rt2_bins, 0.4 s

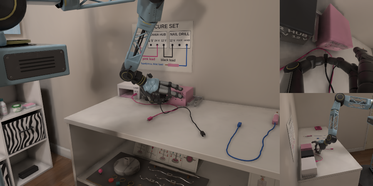R 835 52 40, 66 -38 -65, 12 -80 58, 7, tips 0 -17 157, 30 93 177, 0 13 160, -30 95 176. Base. Camera -128 -655 420, 70 66 -27, 68 -73 -4

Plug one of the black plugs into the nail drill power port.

0 130 128 128 128 128 128 255 128 128 128 128 129 127 128 128 128 128 127 128 128 128 128
